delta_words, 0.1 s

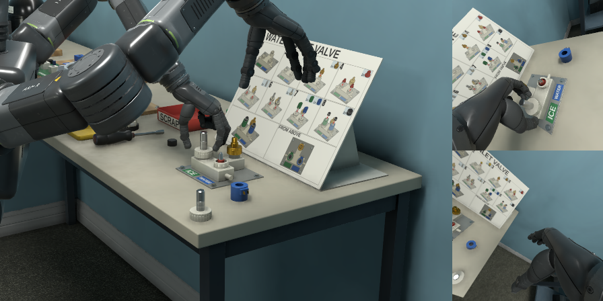R 83 281 1261, 0 100 0, 85 0 52, 96, tips 15 -12 123, 21 106 124, 4 106 125, -13 107 122, -28 104 102. L -48 502 1580, -1 100 0, -99 -1 12, 48, tips 16 -15 124, 24 -78 125, 6 -78 126, -10 -40 66, -21 -39 59. Camera 564, 0 31 95, 100 -1 0

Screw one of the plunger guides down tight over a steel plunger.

R right 1 L right 2 up 1 ccw 26 open 1t500501500i500499500m500500500r500500500l501500500
